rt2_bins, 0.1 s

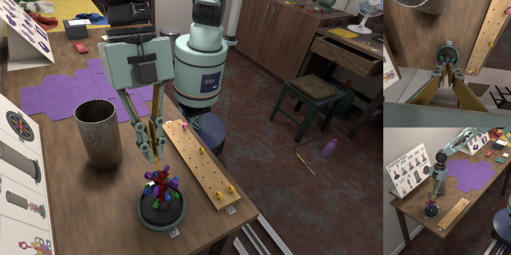R 698 -573 180, 34 0 -94, 1 100 0, 6. Base. Camera 1030 -699 579, -61 42 -67, 49 87 8

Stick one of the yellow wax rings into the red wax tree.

0 130 128 126 128 128 128 255 128 128 128
